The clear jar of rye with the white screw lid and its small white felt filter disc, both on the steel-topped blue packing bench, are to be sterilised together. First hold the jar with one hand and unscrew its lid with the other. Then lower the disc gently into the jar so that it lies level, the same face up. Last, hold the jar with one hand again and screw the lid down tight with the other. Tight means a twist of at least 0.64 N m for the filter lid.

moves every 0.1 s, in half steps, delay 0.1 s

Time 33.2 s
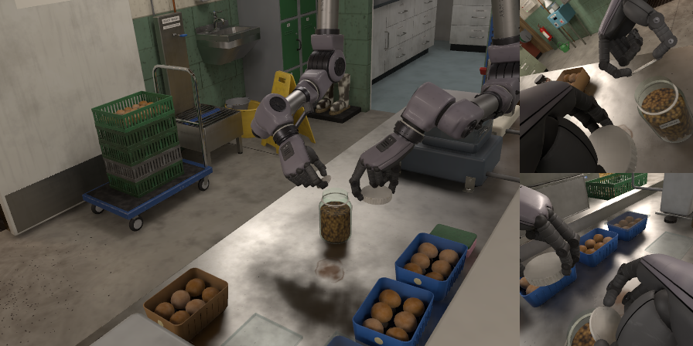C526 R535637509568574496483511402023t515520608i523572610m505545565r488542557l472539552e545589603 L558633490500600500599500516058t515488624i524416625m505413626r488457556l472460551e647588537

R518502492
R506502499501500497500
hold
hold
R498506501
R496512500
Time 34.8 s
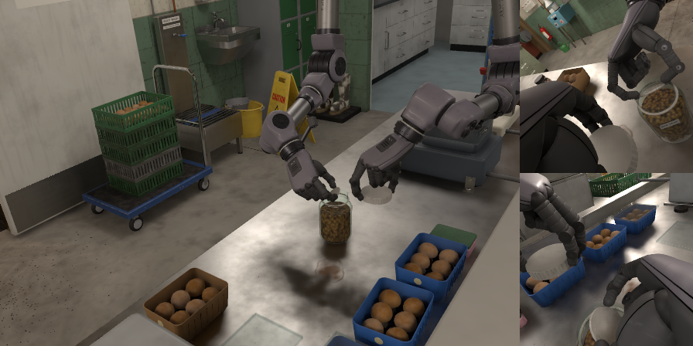C526 R538644508570571496483511402023t515520608i523572610m505545565r488542557l472539552e544588601 L558633490500600500599500516058t516488625i524416625m505413626r488457556l472460551e647588537

Rt501503500i500497499
Rt500501500i500499500
Rt500500499i500501500 Lt503458487i498524496
Rt500499499
Ri500502500
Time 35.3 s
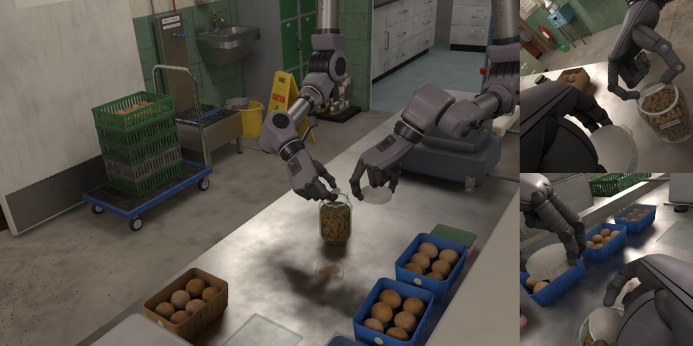C526 R538644508570571496483511402023t516520608i523572610m505545565r488542557l472539552e544588601 L558633490500600500599500516058t516488624i524416625m505413626r488457556l472460551e647588537

Rt500496500i501505500m500499504r500499503l500499503
Rr500499504
Rl500499503
Ri500502500
Ri500502500m500500501
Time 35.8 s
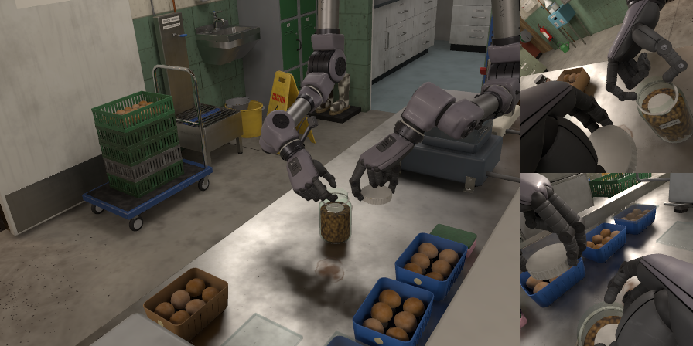C526 R538644508570571496483511402029t516516608i524577610m505544569r489541561l473538556e544588601 L558633490500600500599500516058t515488624i524416625m505413626r488457556l472460551e647588537

R498500501
R485490502499502498500
R471482505498504497500
R459480512494512494500i500499500m500500502r500499502l500500501
R456486520490522490500m500500503r500499503l500500503
R455496530486528487500m500500504r500499503
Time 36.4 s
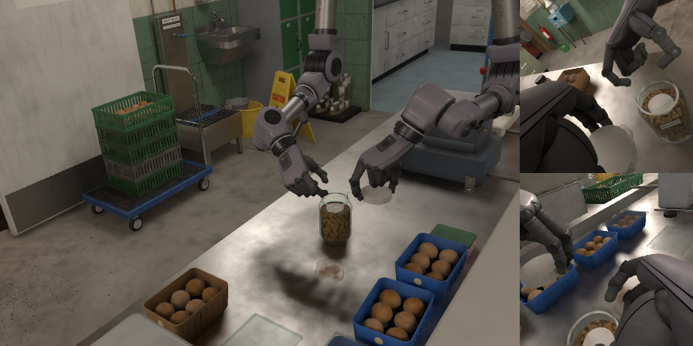C526 R530640510573567487475508403029t516516608i524577610m505544571r489540563l473538557e541589606 L558632490500600500599500516058t515488624i524416625m505413626r488457556l472460551e647588537

R455504535486528487500r500500503l500500502
R458512535486528487500l500500501
R460516534486526487500m500500501
R474518526490522490500l500500501
R486516515493514492500
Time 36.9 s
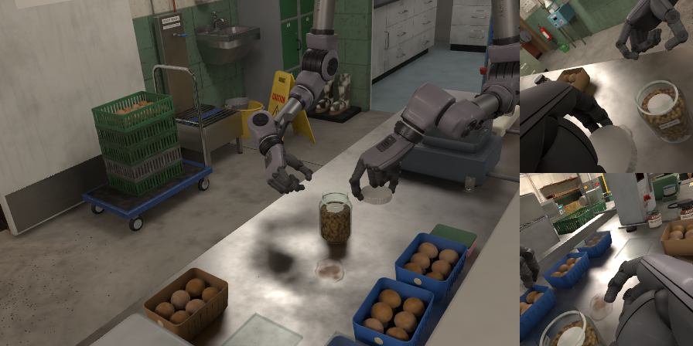C526 R520642518574556462454501411029t516516608i524577610m505543574r489540566l473538559e540590616 L558633490500600500599500516058t515488624i524416625m505413626r488457556l472460551e647588537

R496512505496508498500
hold
R500500500500500500500
hold
hold
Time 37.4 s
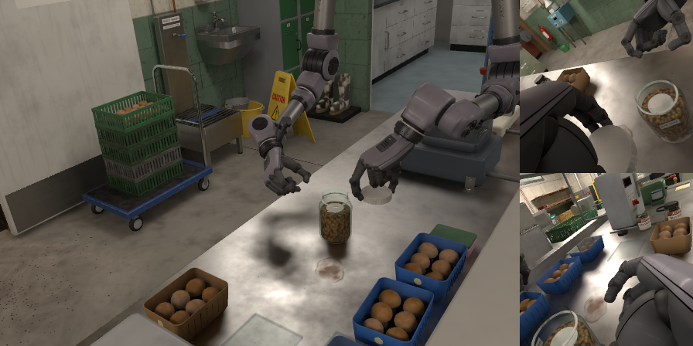C526 R519643519573554459451500413029t516516608i524577610m505543574r489540566l473538560e541590617 L558633490500600500599500516058t515488624i524416625m505413626r488457556l472460551e647588537

hold
Rt500499504i500503505m500500504r500500501
Rt500492512i501512513m500505523r500498513l501498505
Rt499481515i502522515m500528544r500507537l500500526
Rt500475510i502520509m500552543r497544553l496525546
Ri501514501m500551525r495561541l489557539
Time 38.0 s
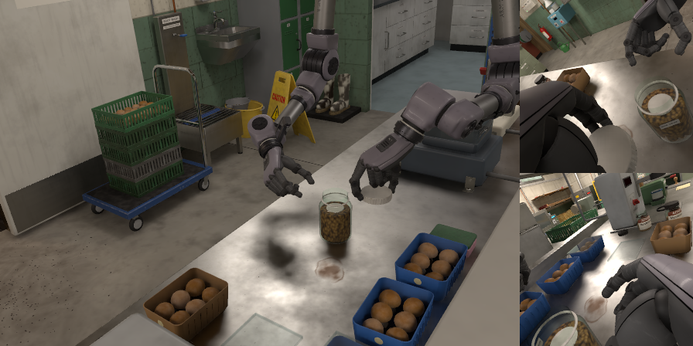C526 R519643519573554459451500413072t515498624i525600626m505569619r489549606l473539589e541590617 L558633490500600500599500516058t515488624i524416625m505413626r488457556l472460551e647588537

Rm500532507r496551516l488559516
Rt500497499m500517500
Rr499513498l497515494
Ri500501500r499508499l499507497
hold
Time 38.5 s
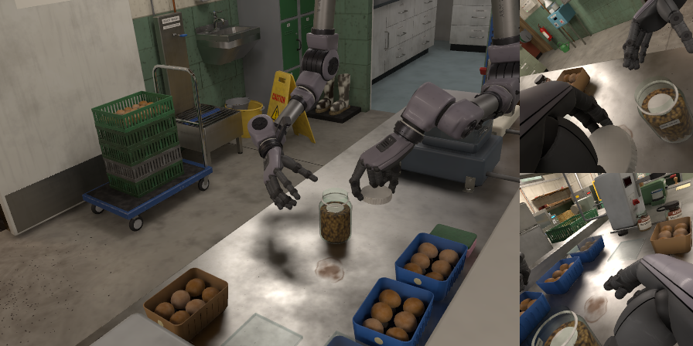C526 R519643518573554459451500413096t515488623i526605625m505606625r484605622l461601604e541590617 L558633490500600500599500516058t515488624i524416625m505413626r488457556l472460551e647588537

hold
hold
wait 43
R512516493 L486502512500502500500
R524532486 L470504528500504500500
R540548477 L452508545500504500500
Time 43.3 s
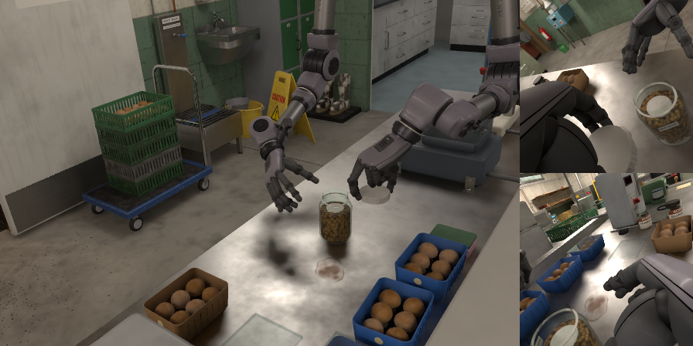C526 R522647517573554459451500413096t515488623i526604625m505606625r484606622l460602603e542590615 L555633493500600500599500515058t515488624i524416625m505413626r488457556l472460551e644589540

R552558470 L440510557500506500500
R564562464 L432510566500506500500
R568554462 L433510565500506500500
R554540470 L450508549500506500500
R537526479 L466504533
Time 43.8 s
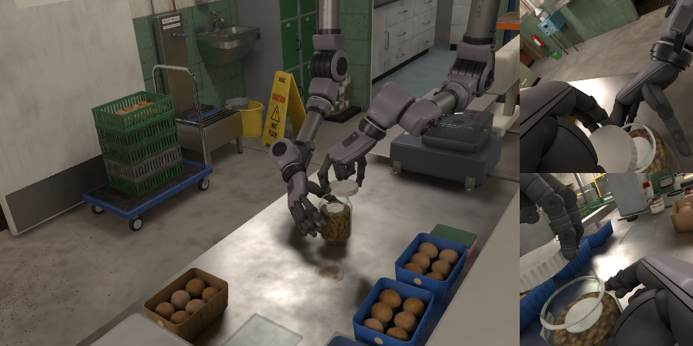C526 R537660509573554459451500413096t515488623i526604625m505606625r484606622l460602603e546589602 L540636508500600500600500510058t515488624i524416625m505413626r488457556l472460551e627589556

R517512490 L483502514
L494500506
hold
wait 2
Ri500502499
Rt500508501i500497500m500497500r500497500l500498501
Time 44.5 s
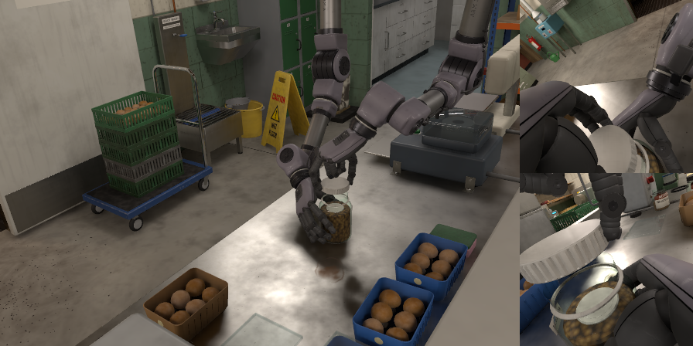C526 R539662507573554459451500413096t515488623i526604625m505606625r484606622l460602603e547588600 L538636510500600500600500509058t515488624i524416625m505413626r488457556l472460551e625589559

Rt500511501i500499500m500493500r501494500l501496502
Rt500513501m500490500r501491500l501494503
Rt500502501m500490500r501490500l501494503
Rm500490500r501490500l501494503
Rm500489500r501490500l501493503
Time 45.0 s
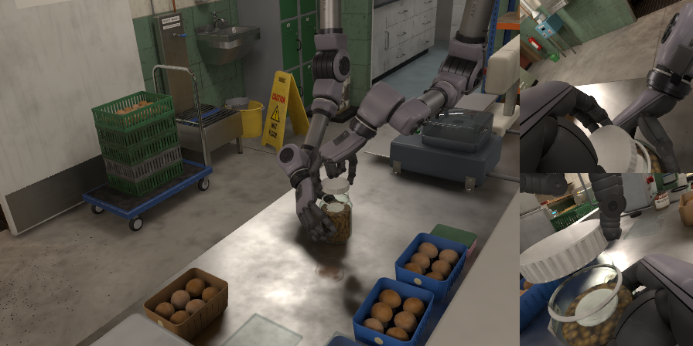C526 R539662507573555459451500413086t515496624i525600626m505593625r485593622l462594607e547588600 L538636510500600500600500509058t515488624i524416625m505413626r488457556l472460551e625589559

Rt500499500m500489500r501489500l502492502
Rt500503500i500502499m500497500r500499500
Rt500523502i500493502m500498500r500504500l500502499
Rt502542499i499485502m500495499r499505499
Rt502547496i499480503m500490499r500501500
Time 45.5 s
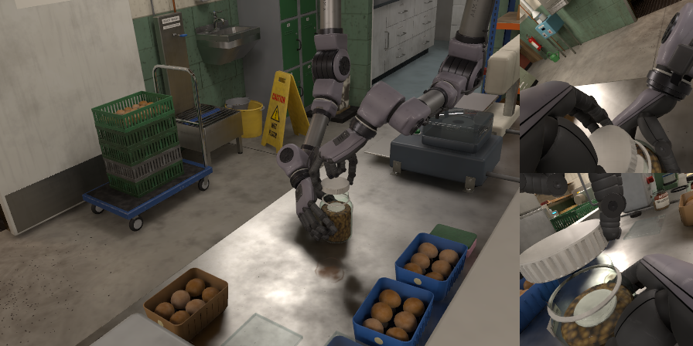C526 R539662507573554459451500413077t515501625i525598627m505588625r485591622l463590608e547588600 L538636510500600500600500509058t515488624i524416625m505413626r488457556l472460551e625589559

Rt502543495i499479502m500487498r500494500
Rt503543495i498477502m500486498l500499501
Rt504543494i499480501m500485497r500494500
Ri499484501m500484497
L501504502500498504500
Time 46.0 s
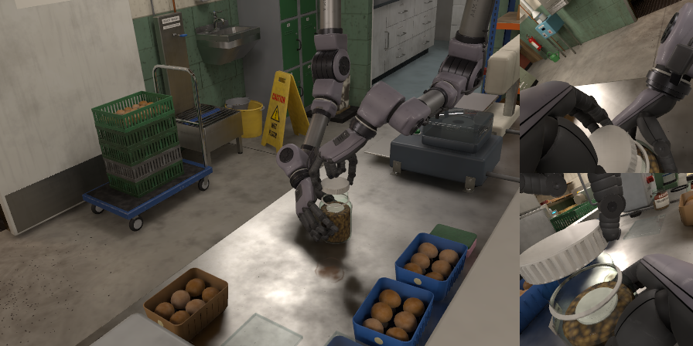C526 R539662507573555459451500413072t515503625i524591627m505588625r485590622l463590609e547588600 L538636510500600500600500509058t515488624i524416625m505413626r488457556l472460551e625589559

L505508502499490514500
L511514503497486520500
L511520503496492518500
R500500500 L503518501498498513500
L495510498
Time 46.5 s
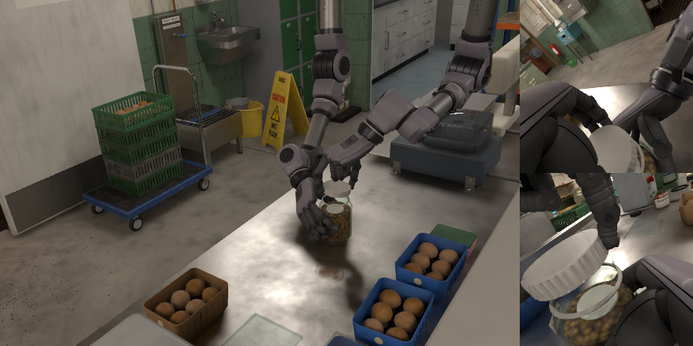C526 R539662507573554459451500413072t515503625i525591627m505588625r485590622l463590609e547588600 L539639510487599498598513515058t515488624i524416625m505413626r488457556l472460551e632589561

L488504500500500500500
L490504499501500493500
L493506499502500487500t505458488i499523496m499522495
L495508498503500485500
Rt501542494i500486501r500494500 L497508499503500485500t505458488i499522496m499521495
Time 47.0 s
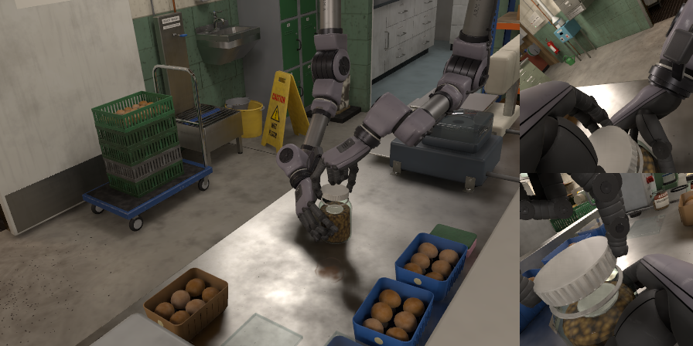C526 R539662507573554459451500413072t515503625i525591627m505588625r485590622l463590609e547588600 L537641510494600499599506516058t515488624i524417625m505414626r488457556l472460551e628589560

L500508500502500487500
L503506501501500493500
Lt504459489i499521497m499520496
Li499521497m499520496
Li499521497m499520496
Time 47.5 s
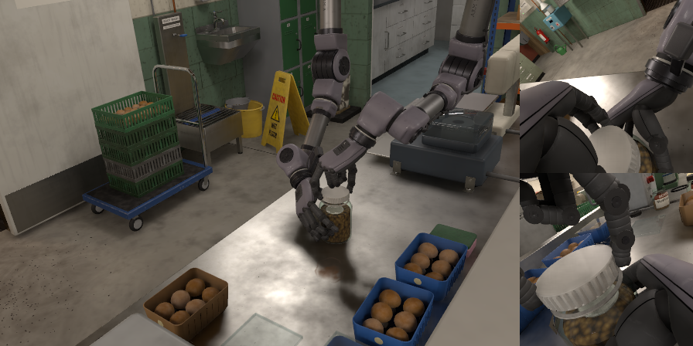C526 R539662507573555459451500413071t515504625i524591627m505589625r485590622l463590609e547588600 L537642510500600500599501516058t515488624i524417625m505414626r488457556l472460551e626589560

Ri500486501r500493500 Li499521497m499520496
Ri500486501r500493500 L501502502502510499500
Ri500487501r500493500 L503502501502538499500
Ri500487501r500493500 L503504498500568500500
Ri500487502r500493500 L505504497500594500500
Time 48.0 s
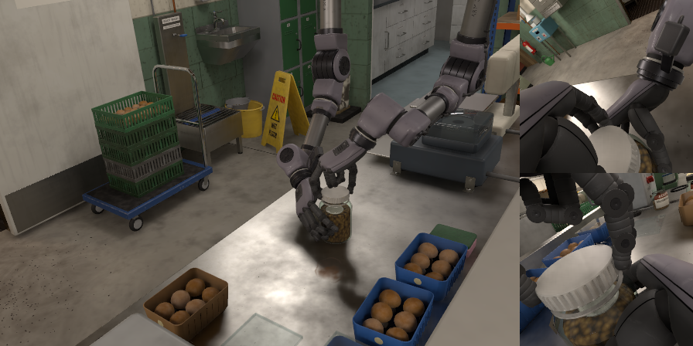C526 R539662507573555459451500413071t515504625i524591627m505589625r485590622l463590609e547588600 L538642510500600500600500491058t515488624i524417625m505414626r488457556l472460551e625590553

Ri500487502r500493500 L503504498500610500500
Ri500485502m500483498r500493500 L503504498500614500500
Rt502541495i500482502r500494500 L503504498502614499500
Ri500482502m500484498r500494500 L501504497502614499500
Ri500482502r500494500 L501502497502608499500
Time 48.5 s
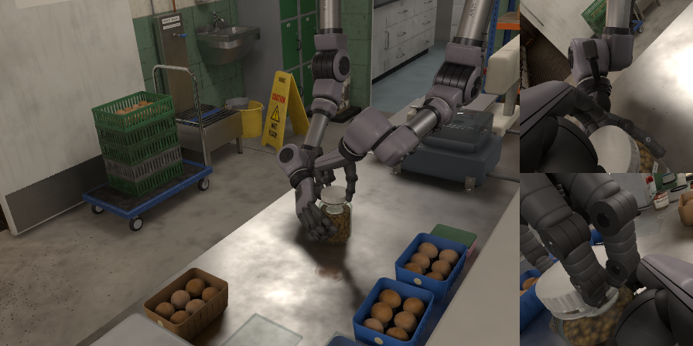C526 R538662507573554459451500413074t515503625i525595627m505588625r485590622l463590609e547588600 L539642509499600499546500411058t516488624i524417625m505414626r488457556l472460551e610586531

Ri500482502r500494500 L499502498502594499500
Ri500482502r500494500 L499502498502570499500
Ri500482502r500494500 L499502498500536500500
Ri500482502r500494500 L499502498499512498500
Ri500482502r500494500
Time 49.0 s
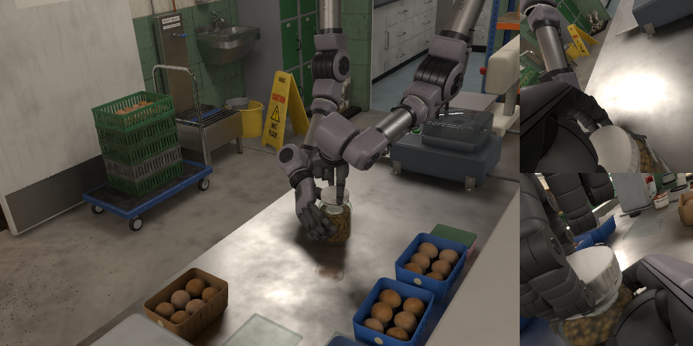C526 R539662507573554459451501413074t515503625i525595627m505588625r485590622l463590609e547588600 L539642508500600500497500400058t516488624i524417625m505414626r488457556l472460551e599581525

Ri500482502r500494500
Ri500482502r500494500
Ri500482502r500494500 Lt502458488i499522496m499520495
Ri500482502r500494500 Lt501474496i500513499m499513498
Ri500482502r500494500 L500502500500496500500t500496500i500502500m500502500
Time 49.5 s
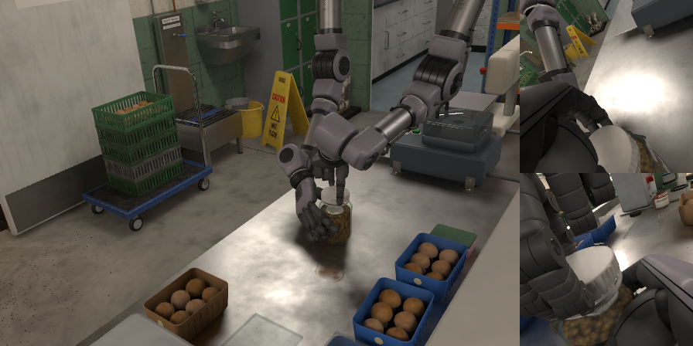C526 R539662507573554459451501413074t515503625i525595627m505588625r485590622l463590609e547588600 L539642508500600500497500400058t516488624i524417625m505414626r488457556l472460551e599581525

Ri500482502r500494500 L500502500500494500500t500501500i500499500m500499500
Ri500482502r500494500 L500502500500494500500
Ri500482502r500494500 L498502501500488500500t501500500i500499500
Ri500482502r500494500 L498502501500478500500t501500500m500499500
Ri500482502r500494500 L497502502498458501500t501503500i500497500m500496500
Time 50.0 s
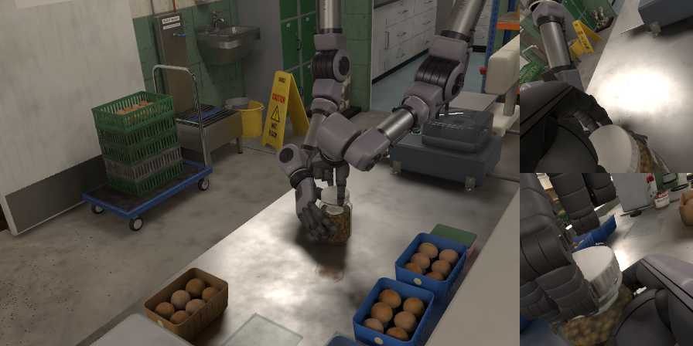C526 R539662507573554459451501413074t515503625i525595627m505588625r485590622l463590609e547588600 L539642508500600500507500400064t516491624i524414625m505411626r488457556l472460551e601582525

Ri500482502r500494500 L497500502498426501500t500508500i501493500m500492500r500502504l500502503
Ri500482502r500494500 L498500501500398500500t499509500i501492500r500503506l501502505
Ri500482502r500494500 L501502502501386502500t499504500i500496500m500497500r500503507l501502506
Ri500482502r500494500 L498500504499386503500t499499500i500501500m500502499r500501506l500501505
Ri500482502r500494500 L498500504498386501500i500503500
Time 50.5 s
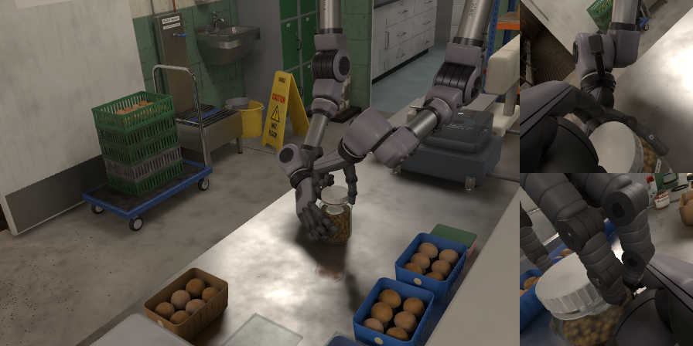C526 R539662507573554459451500413074t515503625i525595627m505588625r485590622l463590609e547588600 L538643508500600500580500440078t515499624i525407625m505405626r489460564l473462557e617589538

Ri500482501r500494500 L498500504500388500500i500503500m500503500l500500502
Ri500482501r500494500 L498500501500394500500t500499500i500502500m500503500r500500501
Ri500484501r500494500 L498500501499414503500t500499500m500503500
Ri501487501r500493500 L498500501497454502500
Ri501488501r500493500 L498500501498484501500
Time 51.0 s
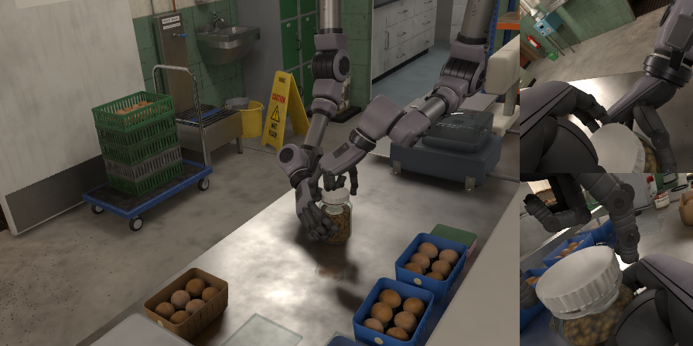C526 R539662507573555459451500413072t515503625i524591627m505588625r485590622l463590609e547588600 L537643509500600500599500515072t515497624i524410625m505409625r489460566l473462559e625589557

Ri501488501r500493500
Ri501488502m500483498r500493500
Ri501488502r500493500 L501500502t500497500i500503500m500503500
Ri501486502r500493500 Lt500494500i499507500m500506500
Ri501483502m500484498r499494500 Lt500491500i499509500m500509500
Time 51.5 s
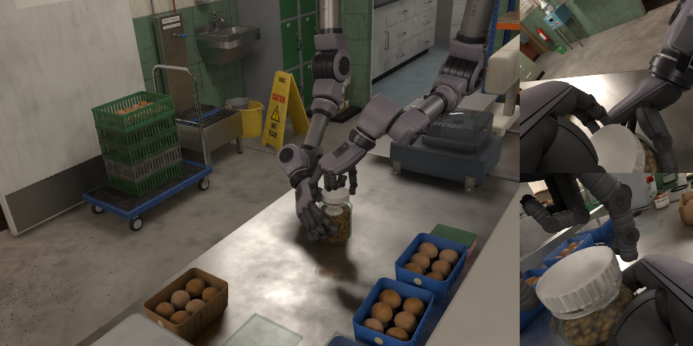C526 R539662507573554459451500413074t515503625i525595627m505588625r485590622l463590609e547588600 L537642508500600500599500516067t515494624i524413625m505412625r489460566l473462559e625589558

Ri501483502r499494500 Lt500499500m500510500
Ri501483502r499494500 Lt500496500i500502500m500501500
Ri501483502r499494500 Lt501478498i499510499m500508498r500500498l500500499
Ri501483502r499494500 Lt502460493i499517498m500515496r500500497l500500497
Ri501483502r499494500 Lt503454489i498522497m500521495r500500497
Ri501483502r499494500 L500500500500512500500r500500497l500500498
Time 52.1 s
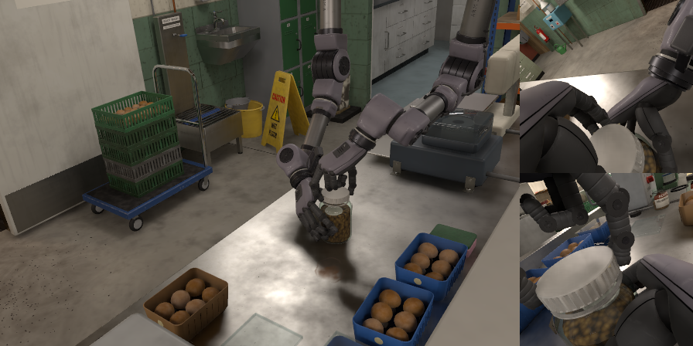C526 R539662507573554459451500413074t515503625i525595627m505588625r485590622l463590609e547588600 L537642509500600500599500516060t515491624i524417625m505416625r489460563l473462557e625589558

Ri501483502r499494500 L500500500500538500500t504454487i498524496m500523494r500500497l500500498
Ri501483502r499494500 L499500498499568498500r500500497l500500498
Ri501483502r499494500 L499502498500594500500r500500497l500500498
Ri501483502r499494500 L499502498500608500500
Ri501483502r499494500 L499502498500616500500r500499498l500499498
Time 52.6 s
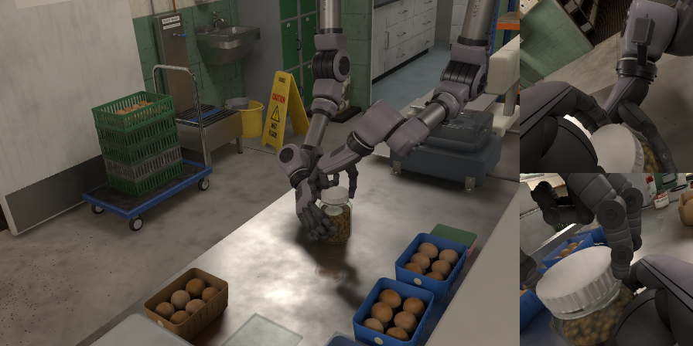C526 R539662507573554459451501413074t515503625i525595627m505588625r485590622l463590609e547588600 L537643509500600499589500455059t515491625i524417625m505417625r489460559l473462554e620589542

Ri501483502r499494500 L499502498500616500500
Ri501483502r499494500 L497502499502616499500
Ri501483502r499494500 L498502501502608499500r500499499l500499498
Ri501483502r499494500 L498500501502594499500
Ri501483502r499494500 L498500501502570499500
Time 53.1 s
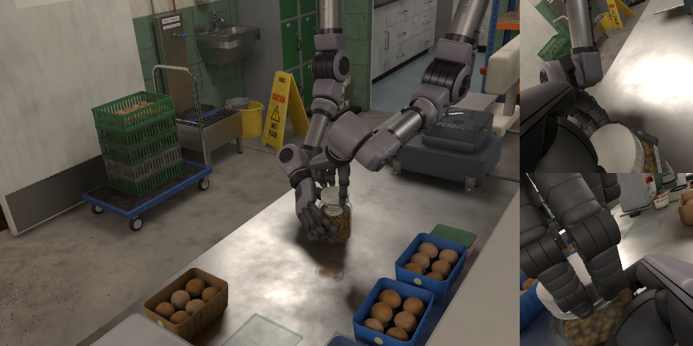C526 R538662507573554459451501413074t515503625i525595627m505588625r485590622l463590609e547588600 L537643508500600500513500401059t515491625i524417625m505416625r488458557l472461551e601583526

Ri501483502r499494500 L498500501502538499500t503455487r500499499l500499500
Ri501483502r499494500
Ri501483502r499494500
Ri501483502r499494500
Ri501483502r499494500 Lt501472496i499514499m500514498
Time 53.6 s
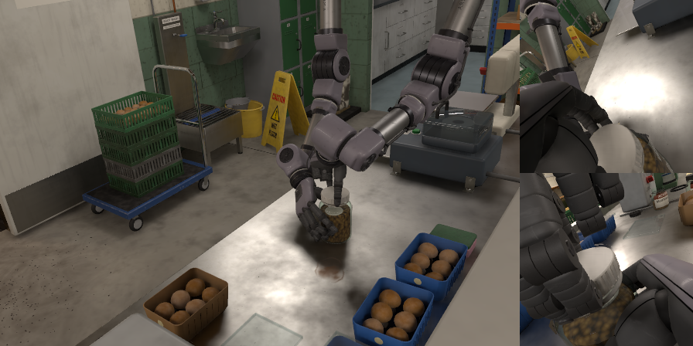C526 R539662507573554459451501413074t515503625i525595627m505588625r485590622l463590609e547588600 L537643508500600500497500400059t515491624i524417625m505416625r488457556l472460551e598581525

Ri501483502r499494500 L498500501500496500500t500495500i500503500m500502500
Ri501484502r499494500 L498500501500494500500t500501500i500499500m500499500
Ri501484502r499494500 L498502501500492500500
Ri501484502r499494500 L498500501498488501500t500499500i500499500
Ri501483502r499494500 L498500501500478500500t500499500m500499500
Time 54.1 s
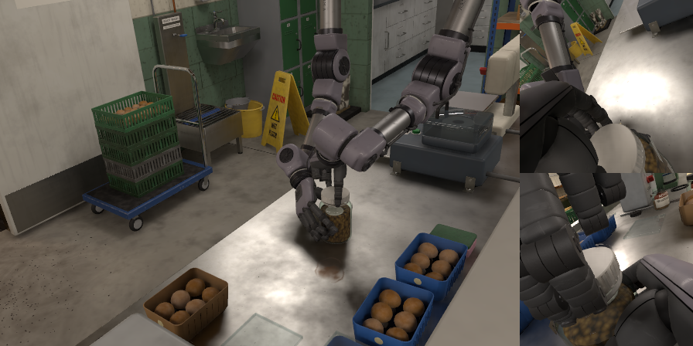C526 R539662507573554459451500413074t515503625i525595627m505588625r485590622l463590609e547588600 L537643508500600500503500400064t515494624i524415625m505415625r488457556l472460551e599581525

Ri501483502r499494500 L500502500500458500500t500503500i500497500m500496500
Ri501484502r499494501 L500502500500426500500t500507500i501492500m500492500r500501504l500502503
Ri501484502r499494501 L503502501500398500500t500505500i501492500m500494500r500501505l501502505
Ri501484502r499494500 L503500501500388500500t500501500i500497500m500498500r500501505l501502506
Ri501484502r499495500 L501500502500386500500t500498500i500501500m500501500r500501505l500501505
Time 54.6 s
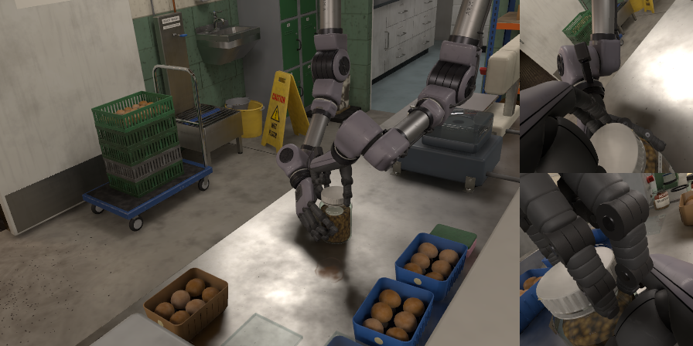C526 R539662507573554459451500413074t515503625i525595627m505588625r485590622l463590609e547588600 L537643508501600500566500425077t515499624i525407625m505408625r488459561l473462556e613588534

Ri501484502r499495500 L501500502498384501500i500503500m500502500r500501505
Ri501484502r499494500 L501500502498386501500t500498500i500503500m500502500
Ri501484502r499494500 L501500502498396501500l500500501
Ri501484502r499494500 L498500501499414503500
Ri501484502r499494500 L500500500498454501500
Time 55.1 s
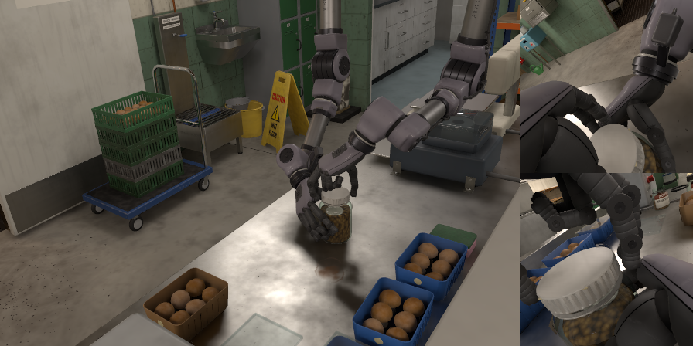C526 R539662507573554459451500413074t515503625i525595627m505588625r485590622l463590609e547588600 L537643509500600501600500509072t515497624i524410625m505410625r489460566l473463559e625589556

Ri501484502r499494500
Ri501484502r499494500
Ri501484502r499494500
Ri501484502m499484498r499494500 L501500502500500500500
Ri501484502m499484498r499494500 Lt500499500i500501500m500501500
Ri502484502m499484498r499494500 Lt500496500i500504500m500505500
Ri502484502m499484498r499494500 Lt500492500i499508500m500508500
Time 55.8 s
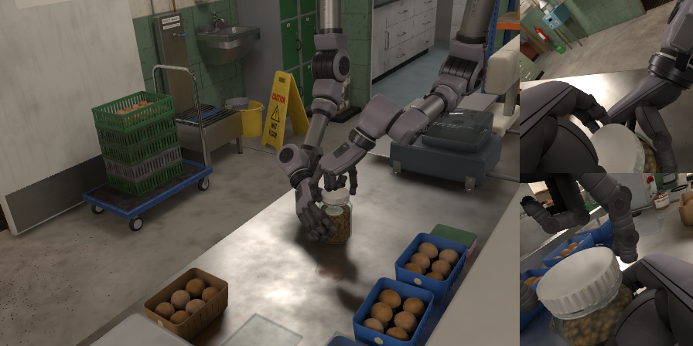C526 R539662507573554459451500413074t515503625i525595627m505588625r485590622l463590609e547588600 L537643508500600500599500516071t515496624i524411625m505411625r489460566l473463559e625589558

Ri502484502m499484498r499494500 Lt500490500i499510500m500510500
Ri502484502m499484498r499494500 Lt500496500i500501500m500501500
Ri502484502m499484498r499494500 Lt501479498i499508499m500508498r500500498l500500498
Ri502484502m499484498r499494500 Lt502462493i499516498m500516496r500500497
Ri502484502m499484498r499494500 Lt503455489i498521498m500521495l500500497
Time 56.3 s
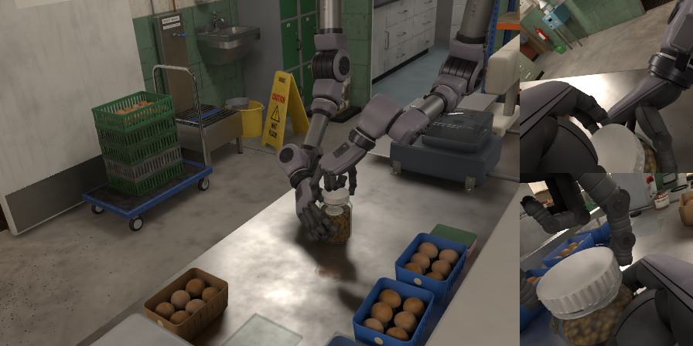C526 R539662507573554459451500413074t515503625i525595627m505588625r485590622l463590609e547588600 L537643508500600500599500516061t515492624i524416625m505416625r489460565l473462558e625589558

Ri502484502m499484498r499494500 L500500500500502500500i498521497r500500497
Ri502484502m499484498r499494500 L500500500500522500500t504454487i498524496m500524494r500500497l500500498
Ri502484502m499484498r499494500 L500500500500550500500l500500498
Ri502484502m499484498r499494500 L499502498500578500500r500499497l500500498
Ri502484502m499484498r499494500 L499502498500596500500
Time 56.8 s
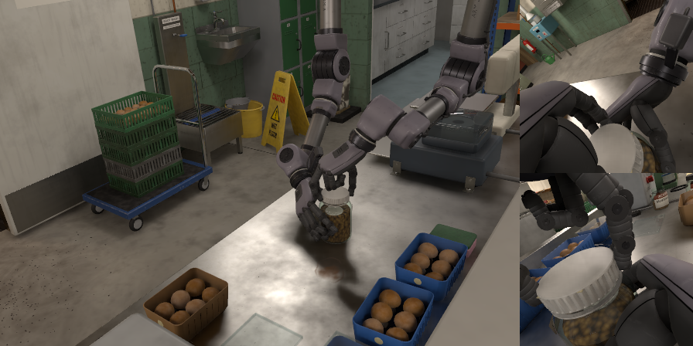C526 R539662507573554459451500413074t515503625i525595627m505588625r485590622l463590609e547588600 L537643509500600500600500493059t515490625i524417625m505416625r489460560l473462555e624590550

Ri502484502m499484498r499494500 L499502498500606500500r500499497l500499498
Ri502484502m499484498r499494500 L498502501503608501500
Ri502484502m499484498r499494500 L498502501503606501500
Ri502484501m499484498r499494500 L498502501502608499500m500522494r500499499l500499498
Ri502485501m499484498r499494500 L501502502502598499500t498454487
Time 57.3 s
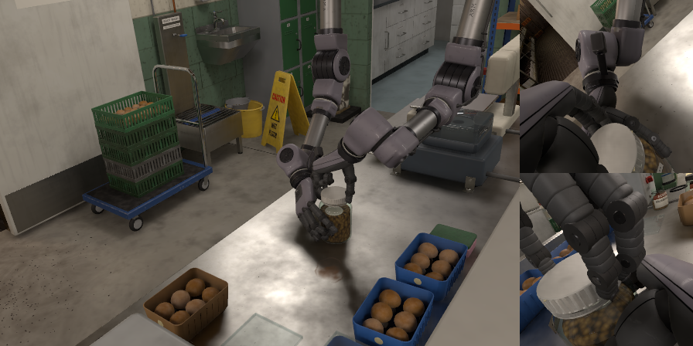C526 R538662507573555458450500413073t516503625i525594627m505588625r485589622l463590609e547588601 L537643508499600499554500416059t521491625i524417625m505418625r488458557l473462553e608586530

Ri502486501m499484498r499495501 L503500501502582499500
Ri502489501m499484498r498495501 L504500502502554499500t489454487m500519495l500499499
Rt498541494i502490501m499484498r499494500 L503502501502526499500
Rt497541494i503490501r499495500 Lt487454487i499523497
Ri503490501r499495500
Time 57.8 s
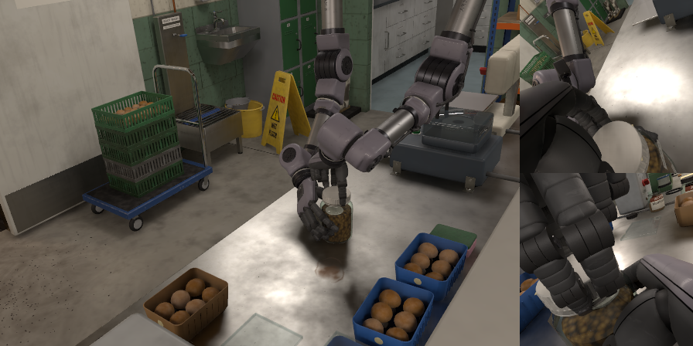C526 R539662507571555456448499415071t518503625i524591627m505588625r485589622l463590609e549589601 L537643508500600500511500401058t526491625i524416625m505419625r488457556l472460550e600582525

Rt497535496i501491501m499486499r499495500 L504502502t488461491i499520497m500515496
Rt498515500i501496501m500494500r500498500 L504502502499494498500t495483499i500508500m500507499
Rt500499500i500500501m500499500r500500501 L504502502499478498500t502500500i500501500m500501500
Ri500500501m500501500r500501500l500501500 L503502501500480500500t502500500i500499500m500499500
Rt501500500i500499500 Lt502500500
